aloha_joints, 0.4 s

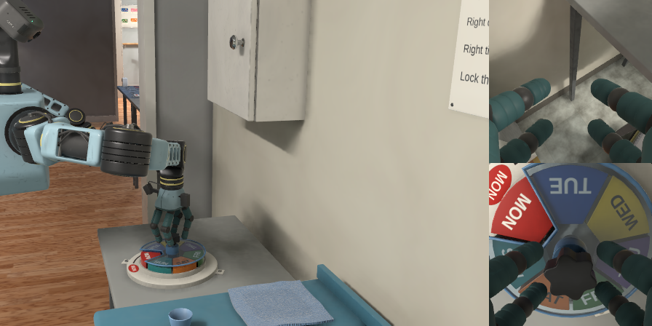R joints 104 72 -117 127 -95 76 -153, 375 -266 940, 0 0 -100, 90 44 0, 39, tips 19 -28 131, 19 27 131, -19 28 131, -19 -27 131. L joints 25 105 -49 128 130 -20 36, 430 270 994, 51 -57 -64, -74 -67 0, 29, tips 19 23 131, 19 -23 131, -19 -22 131, -19 22 131. Torso joints 732. Base. Camera -174 -1473 1490, 52 82 -26, 85 -53 3
[0.436, 1.832, -0.857, 2.241, 2.273, -0.347, 0.636, 0.26, 0.019, 0.023, 0.131, 0.019, -0.023, 0.131, -0.019, -0.022, 0.131, -0.019, 0.022, 0.131, 1.815, 1.262, -2.042, 2.211, -1.649, 1.333, -2.662, 0.35, 0.019, -0.028, 0.131, 0.019, 0.027, 0.131, -0.019, 0.028, 0.131, -0.019, -0.027, 0.131, 0.732, 0.000, 0.000, 0.000]

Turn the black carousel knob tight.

[0.436, 1.832, -0.858, 2.241, 2.274, -0.347, 0.635, 0.26, 0.019, 0.023, 0.131, 0.019, -0.023, 0.131, -0.019, -0.022, 0.130, -0.019, 0.022, 0.130, 1.815, 1.262, -2.042, 2.211, -1.649, 1.334, -2.660, 0.20, 0.019, -0.018, 0.131, 0.019, 0.019, 0.131, -0.019, 0.018, 0.131, -0.019, -0.019, 0.131, 0.732, 0.000, 0.000, 0.000]
